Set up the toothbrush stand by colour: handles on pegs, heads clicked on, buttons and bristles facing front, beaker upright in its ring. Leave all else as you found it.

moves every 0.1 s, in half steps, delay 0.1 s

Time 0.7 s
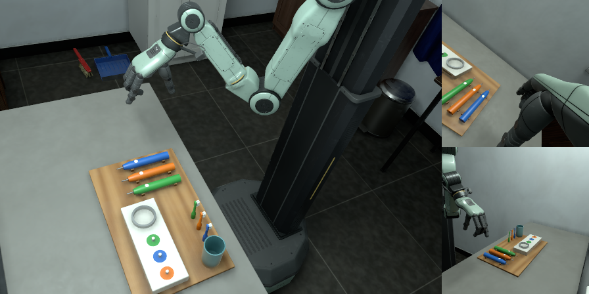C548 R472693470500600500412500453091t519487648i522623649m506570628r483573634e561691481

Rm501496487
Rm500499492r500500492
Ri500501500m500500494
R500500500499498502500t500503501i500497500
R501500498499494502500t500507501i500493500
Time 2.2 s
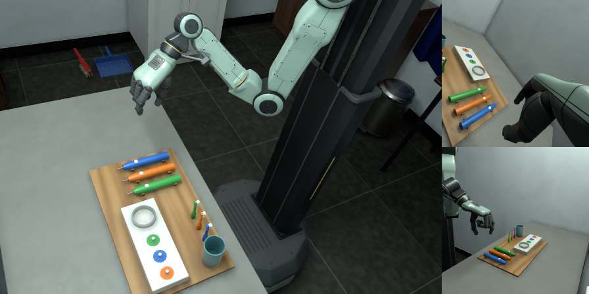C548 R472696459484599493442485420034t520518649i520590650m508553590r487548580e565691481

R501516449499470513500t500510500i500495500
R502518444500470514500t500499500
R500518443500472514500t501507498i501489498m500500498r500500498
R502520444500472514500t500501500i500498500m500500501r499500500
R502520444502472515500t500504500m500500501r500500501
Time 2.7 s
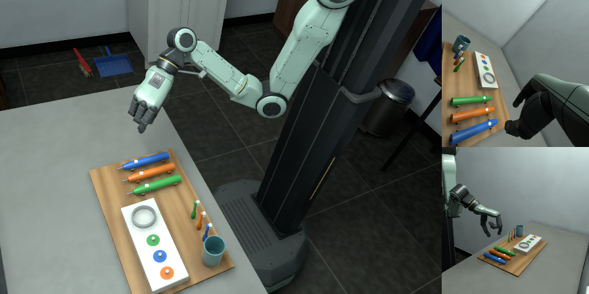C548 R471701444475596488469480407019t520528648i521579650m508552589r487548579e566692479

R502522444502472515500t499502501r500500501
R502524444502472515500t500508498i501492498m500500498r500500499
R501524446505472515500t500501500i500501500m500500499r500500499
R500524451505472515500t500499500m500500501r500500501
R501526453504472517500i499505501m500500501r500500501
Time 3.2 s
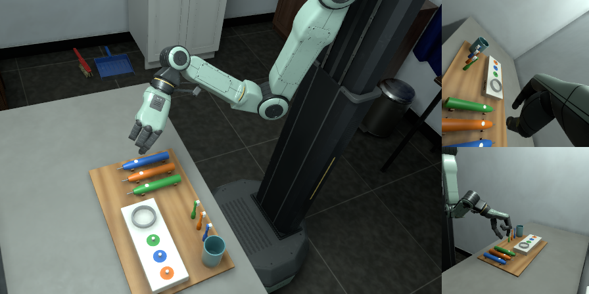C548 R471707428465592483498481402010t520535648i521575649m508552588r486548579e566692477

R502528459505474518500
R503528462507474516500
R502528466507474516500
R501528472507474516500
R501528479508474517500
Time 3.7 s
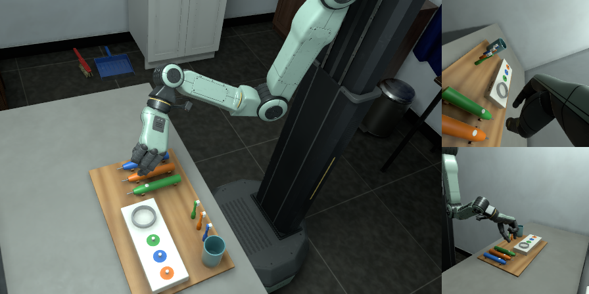C548 R471714416456587478525489404015t519532648i520580650m508553590r486548580e564691475

R501526487508476517500
R501522491506482513500
R500516496504488509500
R501508498502492504500
hold
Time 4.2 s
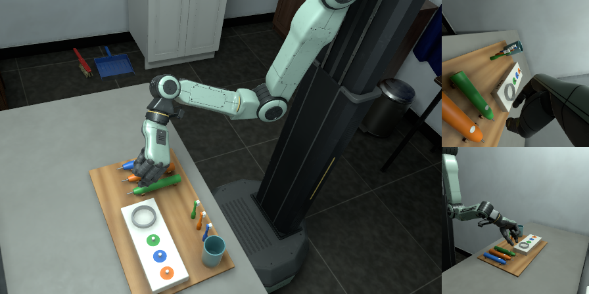C548 R471721413449582474544499410015t519532648i520580650m508553590r486548580e564691474

R500500500500500500500
hold
hold
hold
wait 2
R498522503
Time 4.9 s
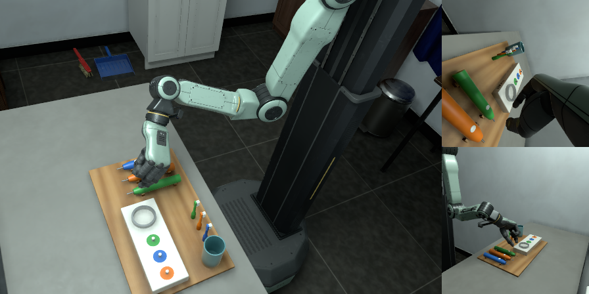C548 R471721412449582474546500411015t519532648i520580650m508553590r486548580e564691474

R496546507
R493566507
R493572507
R497556505
R501534503t500501500i500498500
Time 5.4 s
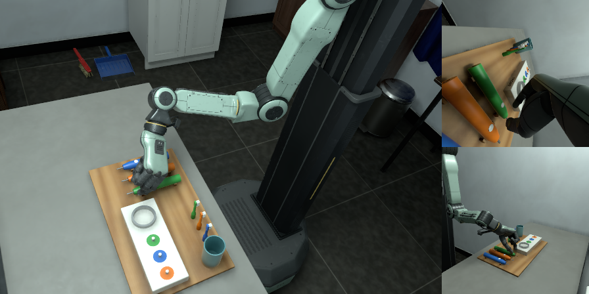C548 R470734414449582474546500411015t519532648i520580650m508553590r486548580e564691474

R500516500t500504500i500495500
hold
R500500500t500504500i501495500
R500502500t500503500i501495500
Rt500499500i500499500
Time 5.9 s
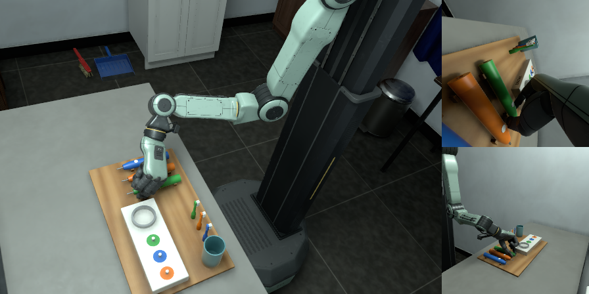C548 R470739414449582474546500411009t520536648i521575650m508552590r486548580e565691474

Rt500503499i500495498m500500499r500500499
Rt501507498i501492497m500499496r500500496
Rt501509498i501491497
Rt501509498i501491498m500500496r500500496
Rm500500496r500500497
R502498501t501504499i501495499m500500496r500500497
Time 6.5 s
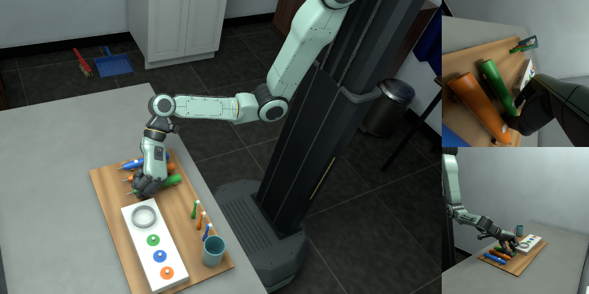C548 R470739414449582474546500411006t520537648i521573650m508552585r486548576e565691474

R502494501m500500496r500501497
R502486501m500500496r500501497
R503472502499500502500m500501497r500501497
R503456502
R506436502498500503500
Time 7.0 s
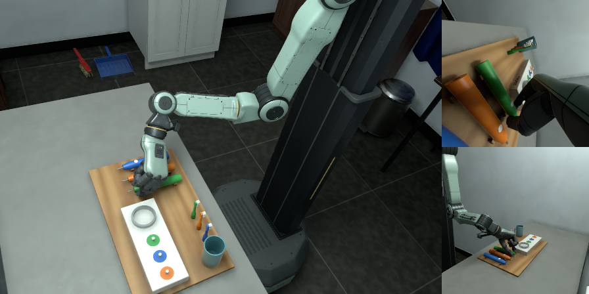C548 R470736414449582474546500411007t520537648i521573650m508552579r486549571e565692475

R506420502t500506498i500494498m500501499r500501499
R507410504498500503500t500508498i501493498m500501498r500502498
R507404504498500503500t500509498i501492497
R507402504498500503500t501510498i502490497
R507406504498500503500t501511497m500500499
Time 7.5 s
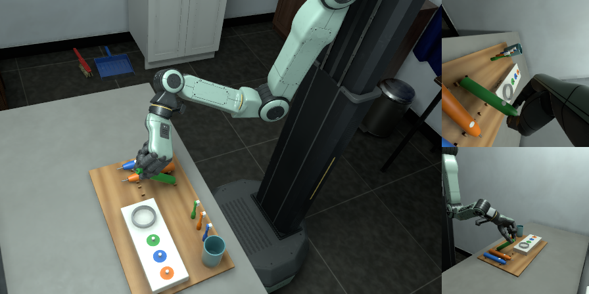C548 R472714415446579472545500411007t520538648i521572650m508554577r486551568e565691475

R505426503498500503500t501511497i502489497
R502450501t500512497i501489497r500500499
R500476500t501511497
R500492500
hold
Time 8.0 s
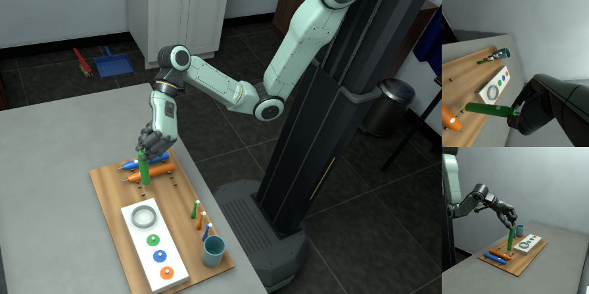C548 R473697416444578471545500411005t520539648i521572650m508554576r486552567e561691474

hold
R503492492499500502500t501514496i502486495
R508486479t502516495i503484494
R518480460498498503500t502517495i503483494
R527476439495498504500
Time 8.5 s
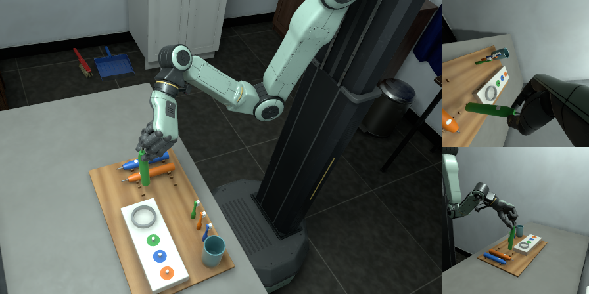C548 R474696415444577471545500411005t520539648i521571650m508554576r486552567e561691473

R532480423495500504500
R537488412495500504500
R537492408494498506500
R534498408492498505500
R528504414493498503500
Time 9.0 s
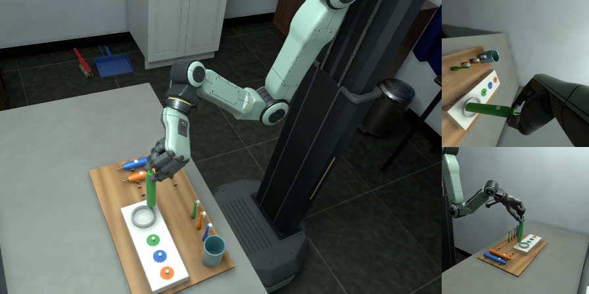C548 R482691392441574468546498411004t520539648i522571650m508554576r486552567e564691469

R522506424495498504500
R513508442495498504500
R504508460
R499506478
R498504492497500501500
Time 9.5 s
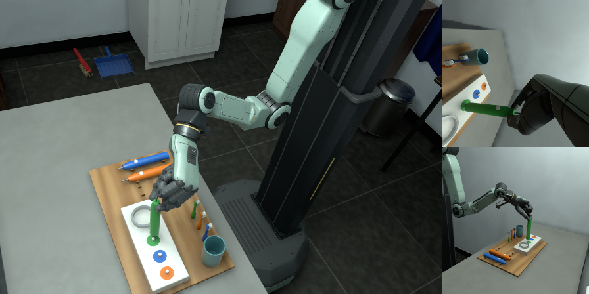C548 R487693374439571465547497412004t520539648i522571650m508554576r486552567e564691465

hold
R500500500
hold
hold
hold
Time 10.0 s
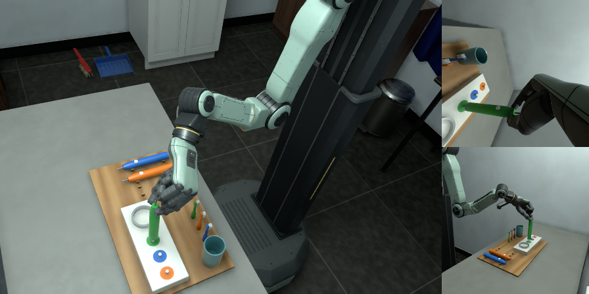C548 R487693372439570464547496412004t520539648i522571650m508554576r486552567e564691465

hold
hold
R500504500
R500508500
R500508500
R500508500
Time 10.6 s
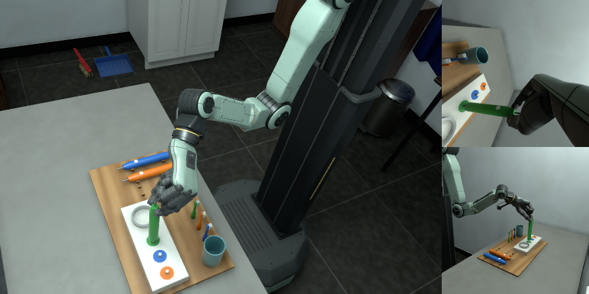C548 R487694372439570464547496412004t520539648i522571650m508554576r486552567e565691465

R500510500
R500512500
R500514500
R498514499
R499510502
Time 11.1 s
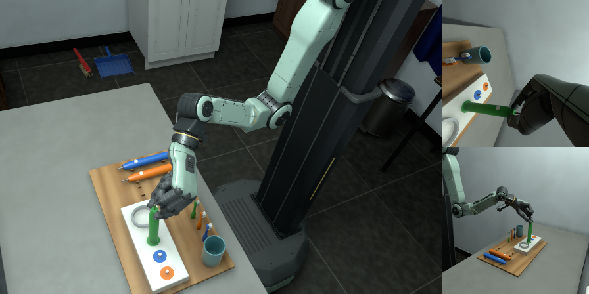C548 R487698372439570464547496412004t520539648i522571650m508554576r486552567e566691466

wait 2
R500498500
Rt502513496i502488496
R500502500t501504499i501496499
R500504500t500499500i500501500
R500504500
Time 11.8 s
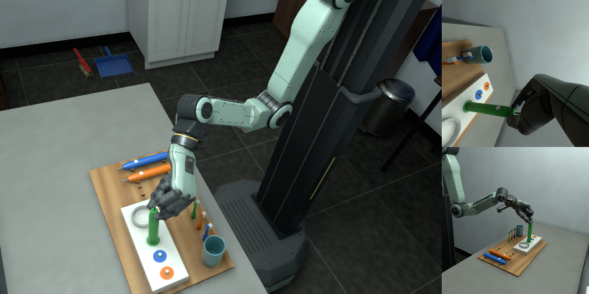C548 R487699372439570464547496412005t520539648i522572650m508554576r486552567e566691467

Rt500499500
Rt500499500i500500499
Rt500497500i499502500
Rt500496500i499504500
hold
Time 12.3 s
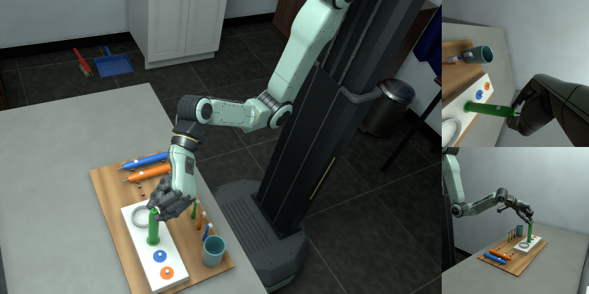C548 R487699372439570464547496412009t520536648i521574650m508554576r486552567e566691467

R505498503i500503500m500500502r500498504
R512496510i500502500m500501505r500497507
R519494526501500498500i500502500m500499506r500498509
R524496548504500498500m500498509r500499507
R519504567505500496500r500500505
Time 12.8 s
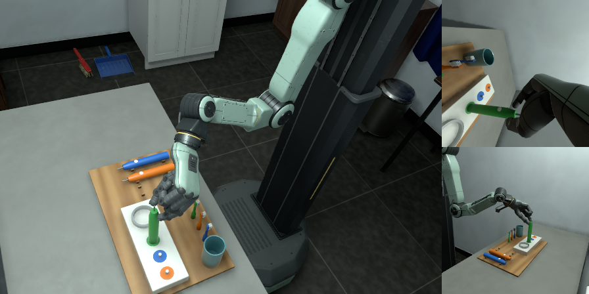C548 R489699375439571464547496412014t520533648i521579650m508554581r486549574e568691468

R504514580503500495500m499500506
R485524587504500493500
R468534584506500494500r500500501
R457542579506502494500m500500501
R450546575506502494500
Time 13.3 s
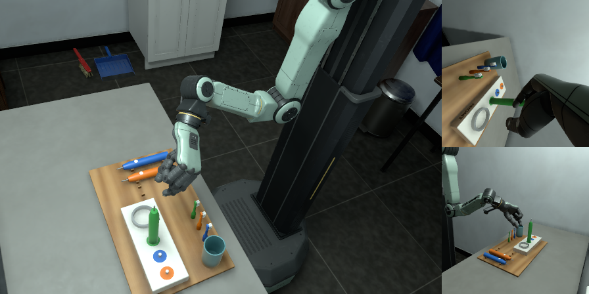C548 R488703397442575467547497412014t520533648i521580650m508552589r486549579e574693475

R447548573506502494500
R445550569506502494500
R445554565506500494500
R447558558508500495500
R454558551508502495500
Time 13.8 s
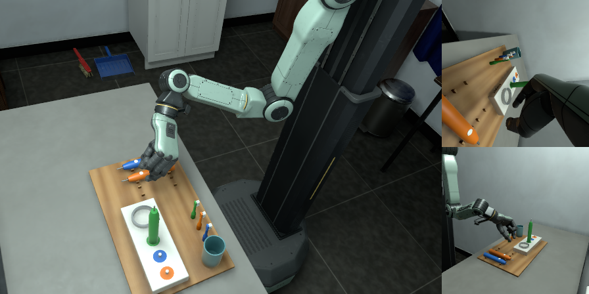C548 R474717416446579470547498412014t520533648i521580650m508552589r486549580e568692476

R464554539505502496500
R475544524504502498500
R487528513
R496514507
R499504502
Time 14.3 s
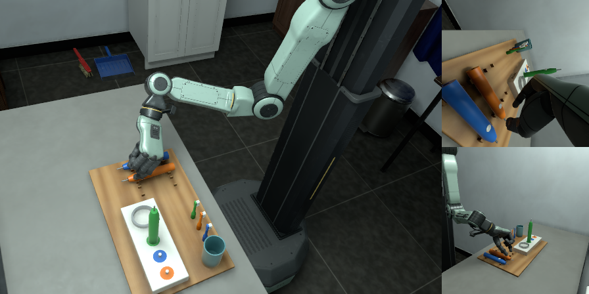C548 R465730426449582473546500411014t520533648i521580650m508552589r486549580e562691476

hold
hold
hold
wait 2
R497518498501500498500
R495536497
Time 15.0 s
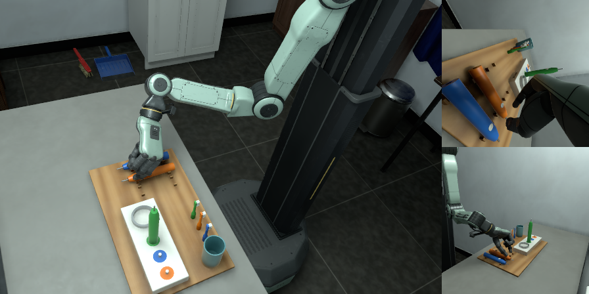C548 R465731426449582474545500411014t520533648i521580650m508552589r486549580e562691476

R495538497
R497528498
R500516500t500503500i500496500
hold
R500502500t500503500i500496500
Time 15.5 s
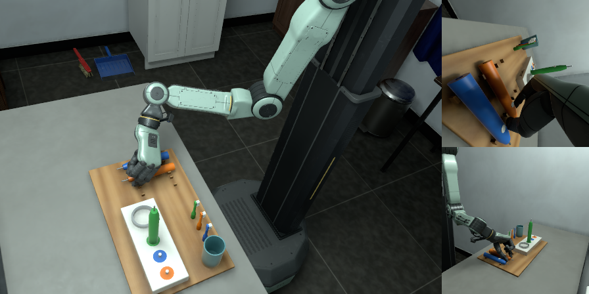C548 R464739425449582474546500411012t520534648i521578650m508552589r486549580e561691476

R500502500t500503500i500496500
Ri500496500
Rt500503500i500495500
Ri501496498m500500499r500500499
Rt501508498i501491497m500500497r500500497
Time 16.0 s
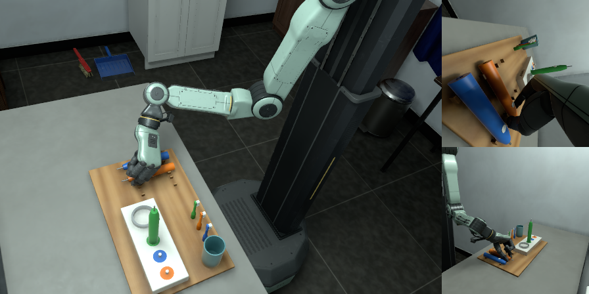C548 R464739425449582474545500411008t519536649i521575651m508552589r486549580e561691476

Rm500500496r500500496
Rt501509497i501491497m500500496r500500496
Rt501505498i501494498m500500496r500500497
R502494501t501503499i501495499m500500496r500500497
R502486501t501505499i501494499m500500496r500501497
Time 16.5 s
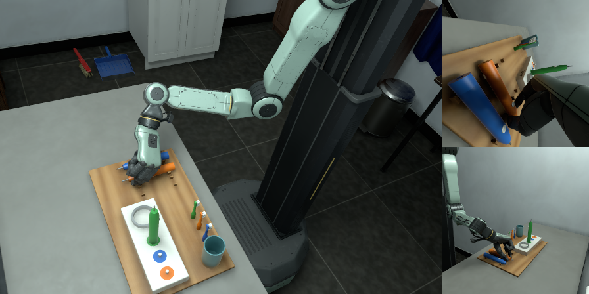C548 R464739425449582474545500411007t519537648i521574650m508553584r487549574e561691476

R503472502499500502500t501504499i501496499m500500496r500501497
R503454502m500500496r500501497
R505436503499500502500i500496499m500501497r500501498
R505422503498500503500t500506499i500495499
R508410503497500505500t500507499i501493498r500501499
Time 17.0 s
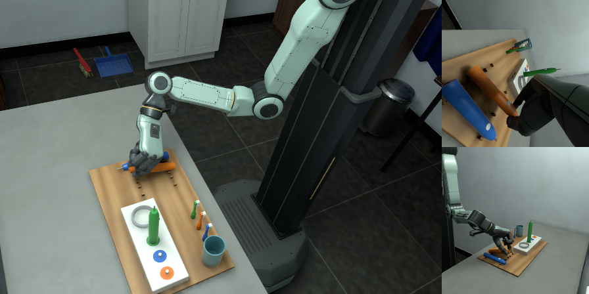C548 R465727426448581474545500411008t520537648i521574650m508553578r486550570e562691476

R508404503t500508498i501492497m500500499r500501498
R507402504498500503500t500509498i501490497
R507406504498500503500t500510497i501490497m500500499
R505426503498500503500t501511497i502489497
R502452501t501511497
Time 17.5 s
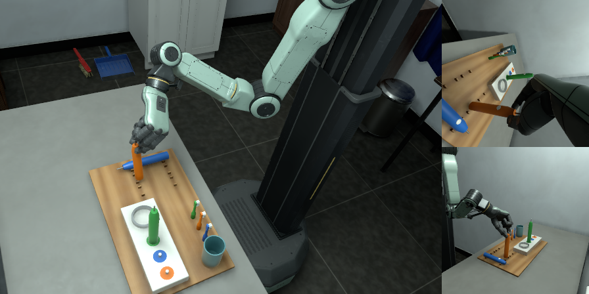C548 R468701427444578472545500411005t520539648i521572649m508554576r486551568e559690476

R500476500t501511497
R500492500
hold
hold
R506492490499500502500t502515495i502485495
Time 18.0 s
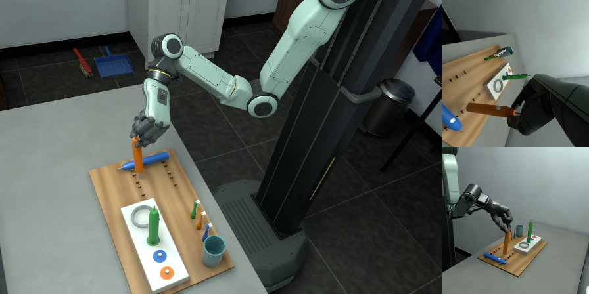C548 R468697427444578472545500411005t520539648i522572649m508554576r486551568e557690476

R515486476t502516495
R529480454499500502500t502516495
R542478434499500502500i503484495
R550480418498500503500
R555484409
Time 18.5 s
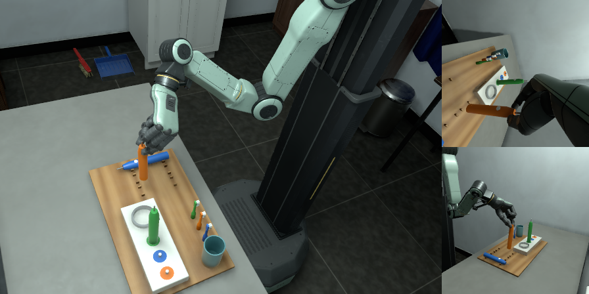C548 R475692415443577471545500411004t520539648i522572650m508554576r486551568e560691474

R554488407496500502500
R553492405495502504500
R552496407
R551496404496500502500
R547498402496500502500
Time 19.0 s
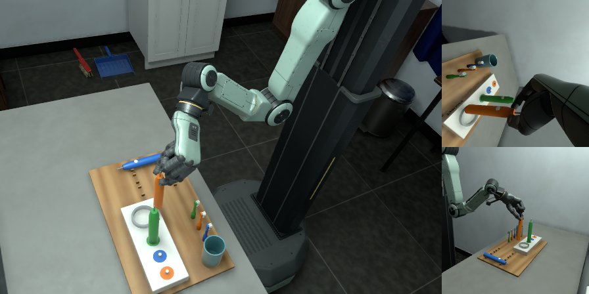C548 R489690390440575471543500410004t520539648i522571650m508554576r486551568e567691470

R546500401495500504500
R540502400
R532506400496500502500
R521510407496500502500
R509512418496498502500
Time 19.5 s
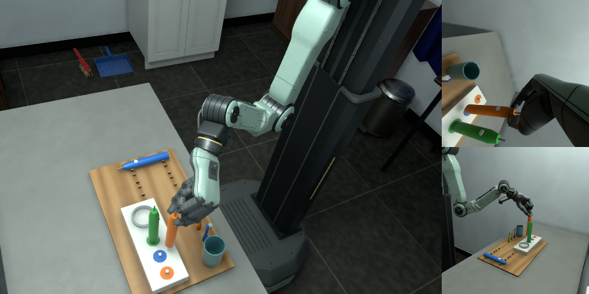C548 R500691362438573470542499409004t520539648i522571650m508554576r486551568e567691463

R498512440
R489510462497500501500
R488506481
R493502493499500502500
Rt503516495
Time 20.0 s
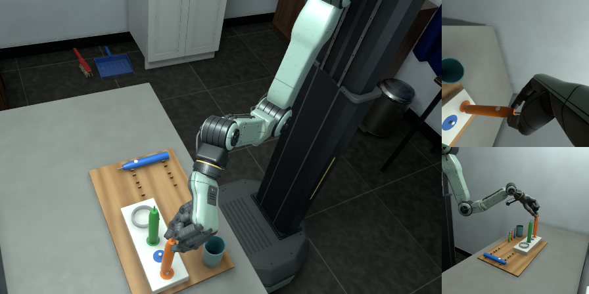C548 R499693350437572469542498409004t520539648i522571650m508554576r486551568e564689455

hold
hold
hold
hold
hold
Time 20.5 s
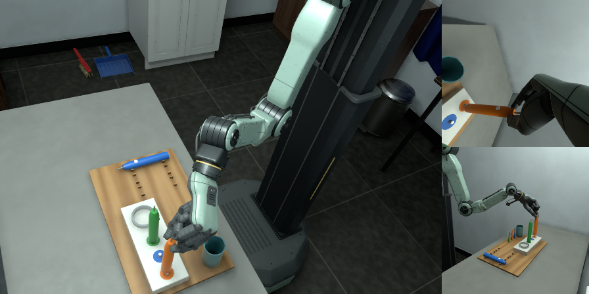C548 R498693350437571469543498410004t520539648i522571650m508554576r486551568e564689455

R504502498
R506504494
R505506496
R501508498
R500510500
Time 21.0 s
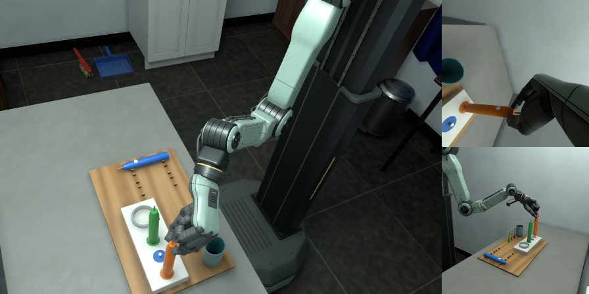C548 R499695349437571469543498410004t520539648i522571650m508554576r486551568e564689455

R499512502
R495514504
R491514506
R493508503
R497502501
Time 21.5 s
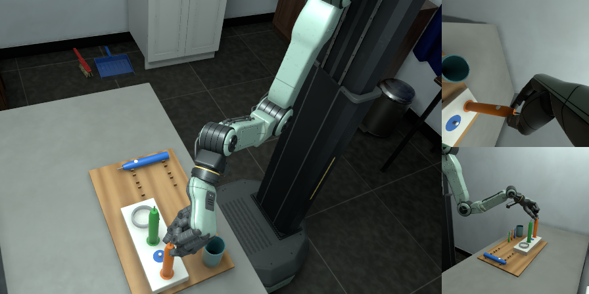C548 R498698350437571469543498410004t521539648i522571650m508554576r486551568e565689457

hold
hold
R500502500t502513496i501489496
R500504500t500504499i500496499
Rt500499500i500501500
hold
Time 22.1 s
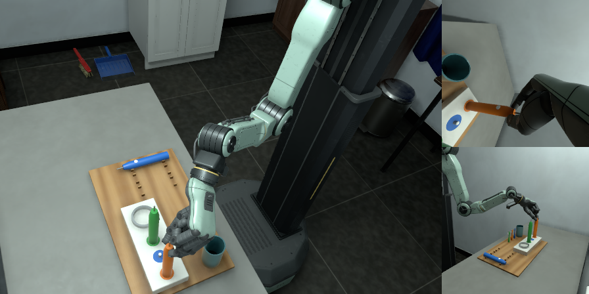C548 R498699350437571469543498410005t521539648i522572650m508554576r486551568e565689457

Rt500499500
Ri500501500
Rt501497500i500503500
Rt501496500i500503500
Rm500500501r500500501
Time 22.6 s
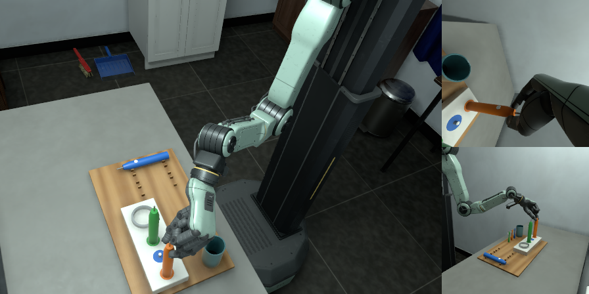C548 R498699350437571469543498410009t521536648i522575650m508554576r486551568e565689457

R502498504t499498500i499503500m500499506r500498505
R510496514m500500507r500499506
R519494531501500498500i499502500m500501506r500499507
R520496558502498497500t499500501i499501500m500501504r500499506
R513500581502498497500r500499505
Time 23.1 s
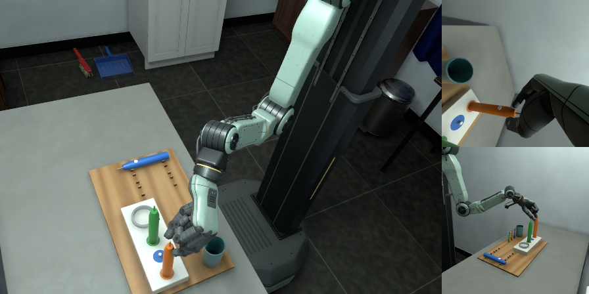C548 R500698353437571469543498410014t520533648i521579650m508553583r486550574e567690459

R493508597502500497500t499500500m500500503r500499503
R476516601503500495500
R463522600505500496500m500500502
R455526597505500496500m500500502
R451530597505500496500
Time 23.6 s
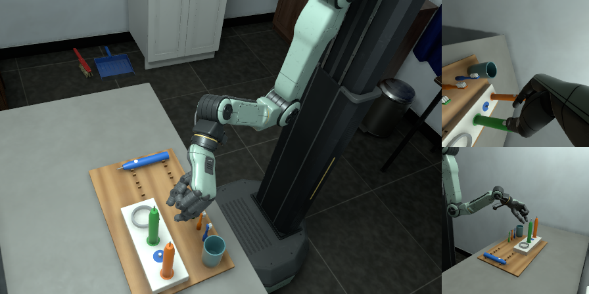C548 R498701378440574469544498410015t519533648i521579650m508554587r487548579e574692472

R447532595505500496500m500499501
R444532592503500495500m500499501
R442534589503500495500
R440536588505500496500
R438538586505500496500
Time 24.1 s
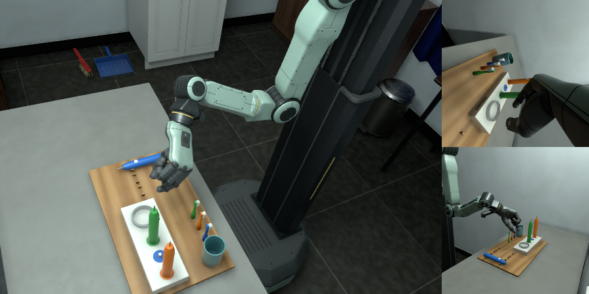C548 R484709404444577470545498411014t519533648i521579650m508553589r487548579e573692475

R439540585505500496500
R438542584505500496500
R440548580505500496500
R444550574505502496500
R454548561
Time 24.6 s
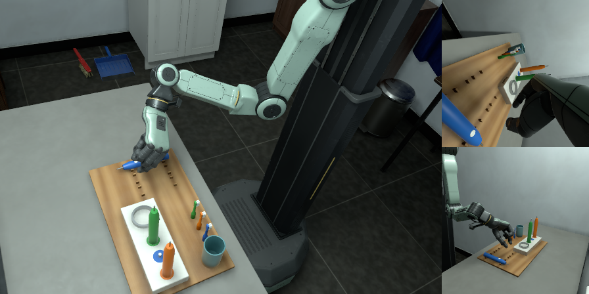C548 R468721427448580471546498411014t519533648i521579650m508553589r487548579e563691477

R468542544504500498500
R481530523
R491516511
R498506503
hold
